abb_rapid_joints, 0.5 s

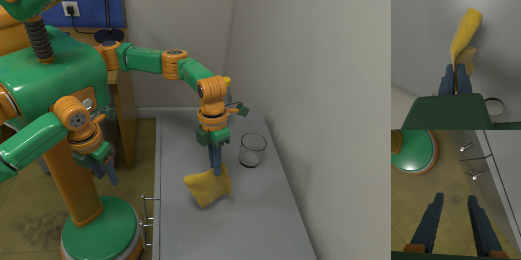R joints 94 30 -72 110 -81 100 -22, 328 -56 142, 3 14 -99, 97 24 7, 36. L joints 99 20 -81 49 86 -91 -79, 516 145 147, 23 -7 -97, -92 31 -24, 3. Torso joints 725. Camera 761 -264 738, -45 57 -69, 76 65 5
T_ROB_R: MoveAbsJ [93.9,30.2,-71.7,110.0,-80.5,99.7,-22.4], vmax, fine, tool0;
T_ROB_R: g_MoveTo 36.2;
T_ROB_L: MoveAbsJ [98.9,20.3,-80.8,49.3,85.5,-91.1,-79.3], vmax, fine, tool0;
T_ROB_L: g_MoveTo 3.3;
Set_torso [725.4];

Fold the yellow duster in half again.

T_ROB_R: MoveAbsJ [93.9,30.3,-71.7,110.0,-80.4,99.6,-22.4], vmax, fine, tool0;
T_ROB_L: MoveAbsJ [97.0,13.6,-79.4,36.9,81.3,-78.8,-84.8], vmax, fine, tool0;
T_ROB_L: g_MoveTo 0.3;
